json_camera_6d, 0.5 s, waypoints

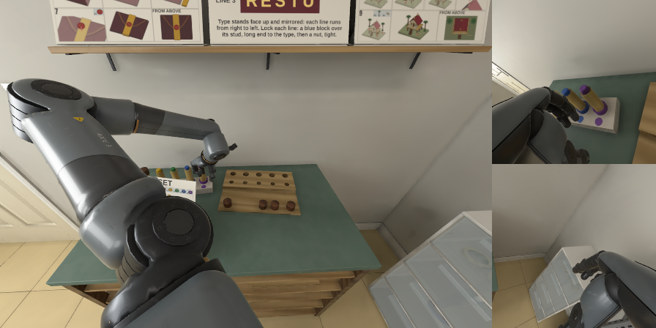R 515 129 167, 0 80 60, 79 -37 49, 96, tips 17 -13 122, 29 106 123, 6 107 125, -18 107 121. L -173 50 715, -2 79 61, 80 38 -47, 45, tips 17 -16 123, 26 -78 124, 6 -78 124, -13 -41 66. Base. Head 52 37. Camera 635, 0 -80 -60
{"right": {"position": [0.515, 0.129, 0.167], "rotation": [-0.615, -0.476, 0.629, 0.789, -0.371, 0.490], "gripper": 0.096, "thumb": [0.017, -0.013, 0.122], "index": [0.029, 0.106, 0.123], "middle": [0.006, 0.107, 0.125], "ring": [-0.018, 0.107, 0.121]}, "left": {"position": [-0.173, 0.050, 0.715], "rotation": [0.604, -0.479, 0.637, 0.796, 0.385, -0.467], "gripper": 0.045, "thumb": [0.017, -0.016, 0.123], "index": [0.026, -0.078, 0.124], "middle": [0.006, -0.078, 0.124], "ring": [-0.013, -0.041, 0.066]}, "base": [0.000, 0.000, 0.000], "head": [0.908, 0.647]}

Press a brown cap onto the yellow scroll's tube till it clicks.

{"right": {"position": [0.515, 0.130, 0.167], "rotation": [-0.614, -0.476, 0.630, 0.789, -0.371, 0.490], "gripper": 0.096, "thumb": [0.017, -0.013, 0.122], "index": [0.029, 0.106, 0.124], "middle": [0.006, 0.107, 0.125], "ring": [-0.018, 0.107, 0.121]}, "left": {"position": [-0.093, 0.107, 0.714], "rotation": [0.607, -0.476, 0.636, 0.795, 0.382, -0.472], "gripper": 0.045, "thumb": [0.017, -0.016, 0.123], "index": [0.027, -0.078, 0.124], "middle": [0.006, -0.078, 0.124], "ring": [-0.013, -0.041, 0.066]}, "base": [0.001, 0.000, -0.001], "head": [0.907, 0.647]}
